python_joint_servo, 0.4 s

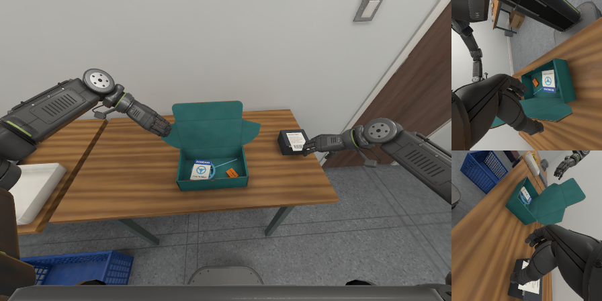R joints 35 70 -39 97 99 -60 -70, 499 -343 164, 27 -7 -96, 23 97 -1, 64, tips 13 1 105, 17 78 105, 4 77 105, -10 78 102, -23 79 90. L joints 80 54 -78 79 122 -77 -126, 559 232 248, 49 -27 -83, 67 73 16, 64, tips 13 -1 104, 18 -78 105, 3 -78 105, -11 -78 102, -23 -79 90. Torso joints 773. Base. Head 0 50. Camera 123 -9 640, 64 1 -76, 0 -100 -1
right.servo_j([0.613, 1.216, -0.676, 1.698, 1.732, -1.041, -1.221])
right.gripper.move(0.064)
right.move_thumb(0.013, 0.001, 0.105)
right.move_index(0.017, 0.078, 0.105)
right.move_middle(0.004, 0.077, 0.105)
right.move_ring(-0.010, 0.078, 0.102)
right.move_little(-0.023, 0.079, 0.090)
left.servo_j([1.391, 0.944, -1.359, 1.376, 2.130, -1.344, -2.197])
left.gripper.move(0.064)
left.move_thumb(0.013, -0.001, 0.104)
left.move_index(0.018, -0.078, 0.105)
left.move_middle(0.003, -0.078, 0.105)
left.move_ring(-0.011, -0.078, 0.102)
left.move_little(-0.023, -0.079, 0.090)
torso.move(0.773)
base.move(0.000, 0.000, 0.000)
head.move(0.000, 0.874)

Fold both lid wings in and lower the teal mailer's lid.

right.servo_j([0.607, 1.225, -0.674, 1.708, 1.736, -1.035, -1.220])
right.move_middle(0.004, 0.078, 0.105)
left.servo_j([1.392, 0.951, -1.358, 1.388, 2.130, -1.341, -2.191])
left.move_thumb(0.013, -0.001, 0.105)
base.move(0.002, 0.001, 0.002)
head.move(0.001, 0.873)
